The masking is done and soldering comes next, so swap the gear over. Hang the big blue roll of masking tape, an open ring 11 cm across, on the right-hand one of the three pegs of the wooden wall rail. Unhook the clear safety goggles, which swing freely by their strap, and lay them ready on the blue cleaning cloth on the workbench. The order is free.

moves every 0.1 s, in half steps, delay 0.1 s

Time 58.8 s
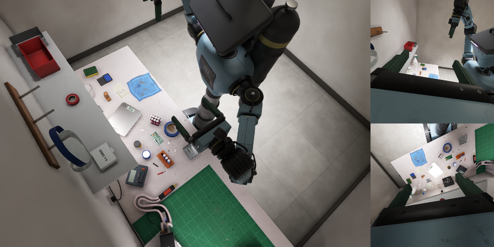C565 R480656448500600500547500412110e505638508 L517648336440508580580506559110e576713303

hold
R498504490497500501500
R491508476494498499500e477508494
R484516453487498499500e454518485
R474522431480498500500e452520480
R471528414476496500500
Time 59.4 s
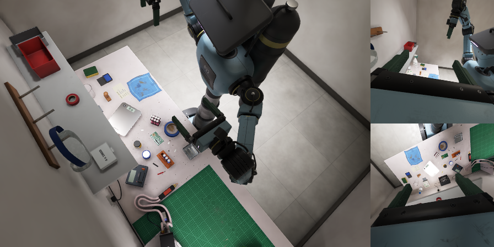C565 R477659438500600490548492413110e498641505 L517648336440508580580506559110e576713303

R471530401472496498500
R473530395470498497500
R472530393468498498500e473514468
R470530392466498498500e473514468
R472528393466500498500e469518466
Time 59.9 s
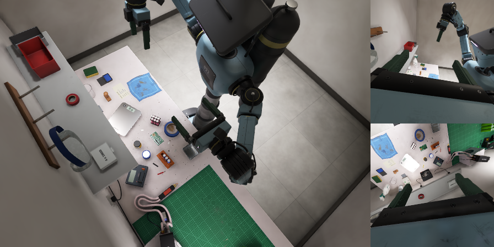C565 R469667410502593464550468420110e489645496 L517648336440508580580506559110e576713303

R475526392464502497500e469520466
R475526392465502495500e469524466
R475526392465504495500e468526464
R474524394462506496500e468528464
R473522395460506495500e469532466
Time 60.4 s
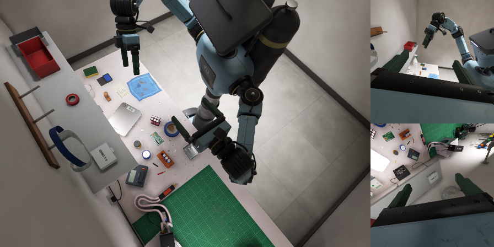C565 R462674381504576436546441433110e481651485 L517648336440508580580506559110e576713303

R475522401463508494460
R474520407463510494460
R474518413463512494460
R473518419464512492500
R472518426464514492500
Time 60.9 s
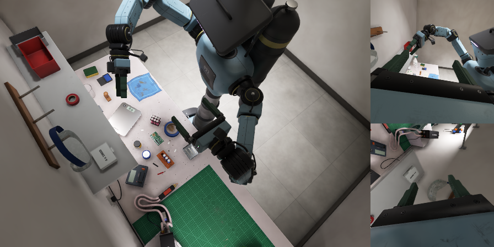C565 R455680356501550414537419453066e473661475 L517648336440508580580506559110e576713303

R472518432464516492500
R469520438466516493500
R469520444468518492500
R467520452468520492500
R467524461468522492500
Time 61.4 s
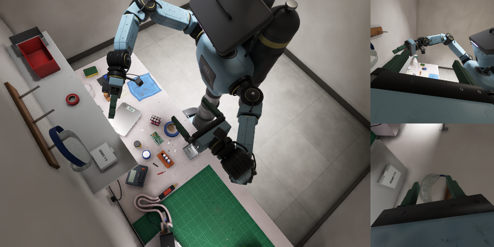C565 R447685340489522403525406476066e470669466 L517648336440508580580506559110e576713303

R467526467471522491500
R467526472471522491500e508514459
R466530478471524491500e507518461
R466534487473526492500e507520461
R466534493475528493500e506524463
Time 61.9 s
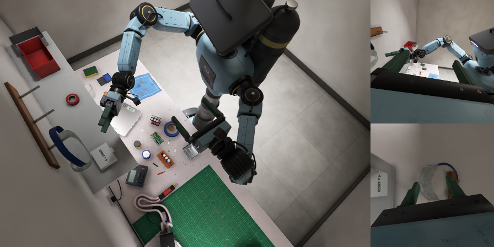C565 R438693333469497405514401499066e472674455 L517648336440508580580506559110e576713303

R470534499477526492500e499534469
R474532504482524492500e492540479
R480528504485520493500e491538487
R487520505490512498500
R495510502495506498500
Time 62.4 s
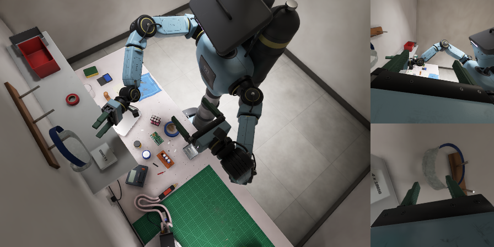C565 R432701333451485414509401512066e470683450 L517648336440508580580506559110e576713303

hold
R500500500
hold
hold
R497498492
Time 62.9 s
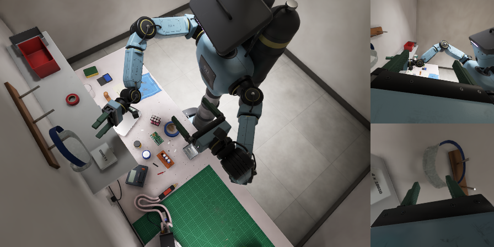C565 R432702334450484415508401513066e470684449 L517648336440508580580506559110e576713303

R493498477
R489498462502500501500
R481496450
R478494446503500499500
R478494448503500499497
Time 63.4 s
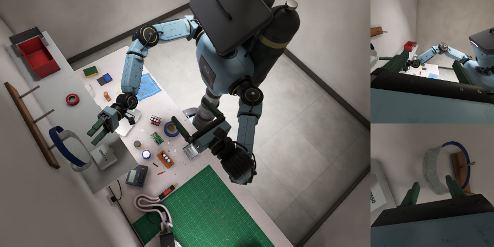C565 R427701323450486415509401512066e475689439 L517648336440508580580506559110e576713303

R481492456500500500500
R484492464498500499497
R486494472e526544463
R490498478500500500497
R492500488
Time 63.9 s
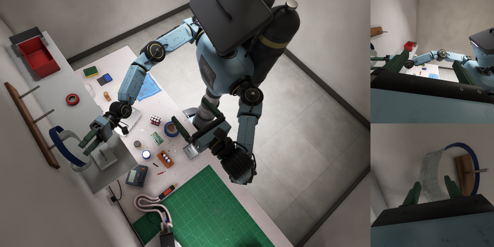C565 R423699313450486415508401512057e483700428 L517648336440508580580506559110e576713303

R495500496
hold
R499500502500500500497
hold
R500498500500500500497
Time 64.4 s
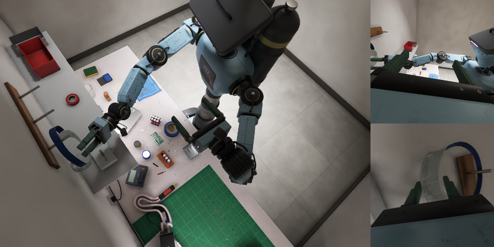C565 R423699313450486415508401512054e484702427 L517648336440508580580506559110e576713303

hold
R500500500500500500497
hold
R500500500500500500497
hold
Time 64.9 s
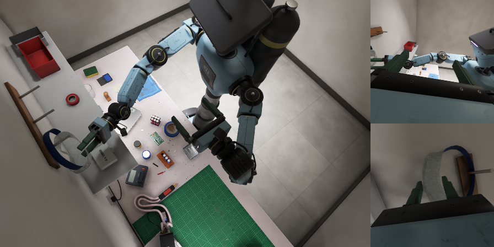C565 R423699313450486414508401511047e484702427 L517648336440508580580506559110e576713303

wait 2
R504486502
R508472506
R519468515
R533474524
R547484537
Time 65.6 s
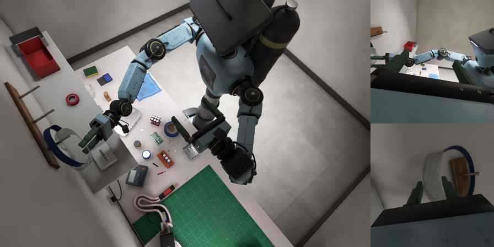C565 R427693316450486415508401512047e480692433 L517648336440508580580506559110e576713303

R558492546
R560496547
R553496542
R539496529
R525496518
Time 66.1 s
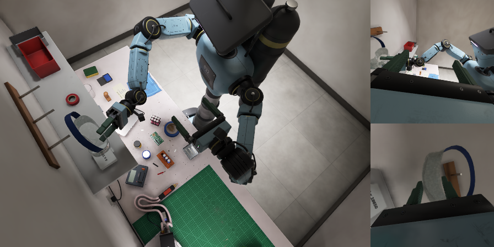C565 R441692327450486415508401512047e475677445 L517648336440508580580506559110e576713303

R514498508
hold
hold
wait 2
R501500498
R501504507501502498500
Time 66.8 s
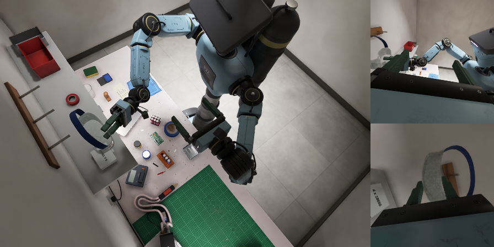C565 R442692328450486415508401512047e475676446 L517648336440508580580506559110e576713303

R501512522501504494500
R500522544499508488500
R500534564498514481500
R500544581498518475500
R501552593498520471500
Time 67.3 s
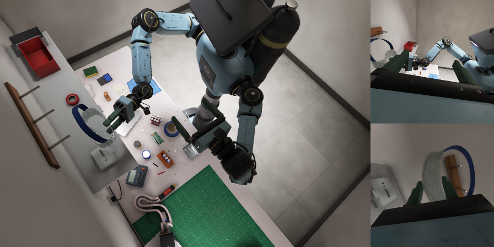C565 R443698340442491419497401512047e472674455 L517648336440508580580506559110e576713303

R502556597497520468500
R502558597497522468500
R500562597496522470500
R502564596496522470500
R502566596497522468500
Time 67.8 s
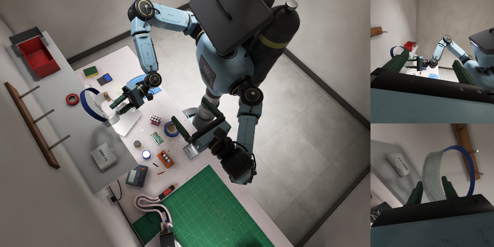C565 R443714366427508432472406518047e466675469 L517648336440508580580506559110e576713303

R501568593496524470500
R500572592496524470500
R500576590496524470500
R501578589496524470500
R503582585495524472500
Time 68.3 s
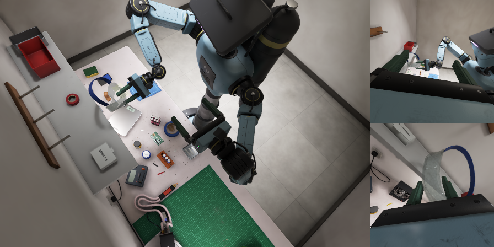C565 R444733391420529448451418530047e461683481 L517648336440508580580506559110e576713303

R503582580495524472500
R502586578495526472500
R503588576495526473500
R503588574494526475500
R503584576492526474500
